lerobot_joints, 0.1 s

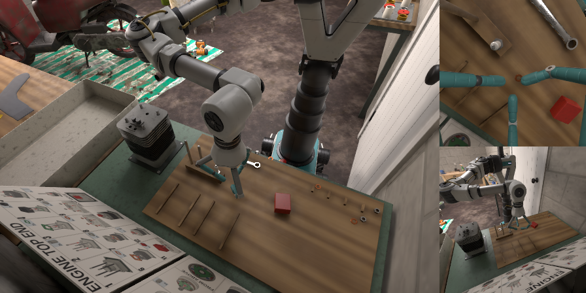R joints 75 50 -81 120 77 -91 -28, 521 -186 48, 0 0 -100, -12 99 0, 27, tips 0 -19 167, 18 10 167, -18 10 168. Torso joints 317. Base. Camera 846 -63 662, -57 -25 -78, -32 94 -7
{"j1.pos": 75.0, "j2.pos": 50.1, "j3.pos": -81.3, "j4.pos": 119.8, "j5.pos": 76.8, "j6.pos": -91.1, "j7.pos": -28.0, "grip.pos": 16, "thumb_x.pos": 0.0, "thumb_y.pos": -18.9, "thumb_z.pos": 167.4, "index_x.pos": 17.6, "index_y.pos": 10.4, "index_z.pos": 167.4, "middle_x.pos": -18.0, "middle_y.pos": 10.4, "middle_z.pos": 167.6, "t1.pos": 316.5, "forward.pos": 0.0, "left.pos": 0.0, "turn_left.pos": 0.0}

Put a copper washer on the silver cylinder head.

{"j1.pos": 73.5, "j2.pos": 47.5, "j3.pos": -82.1, "j4.pos": 118.2, "j5.pos": 74.5, "j6.pos": -90.0, "j7.pos": -24.1, "grip.pos": 11, "thumb_x.pos": 0.0, "thumb_y.pos": -13.9, "thumb_z.pos": 164.4, "index_x.pos": 11.6, "index_y.pos": 6.4, "index_z.pos": 164.4, "middle_x.pos": -11.0, "middle_y.pos": 6.4, "middle_z.pos": 164.6, "t1.pos": 316.6, "forward.pos": 0.1, "left.pos": -0.1, "turn_left.pos": 0.0}
